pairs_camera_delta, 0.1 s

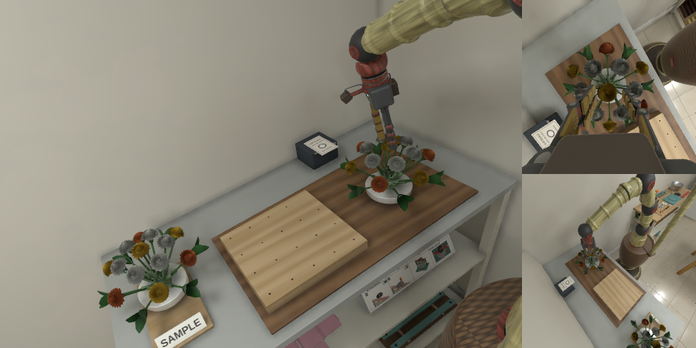R 362 -104 935, 40 73 55, 0 60 -80, 55. Base. Camera 761, -20 -78 -59

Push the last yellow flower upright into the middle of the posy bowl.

position x=-7 y=-24 z=-38 rotation rx=-0.1 ry=+0.0 rz=+0.1 | base forward=+0 left=+0 turn_left=+0.0
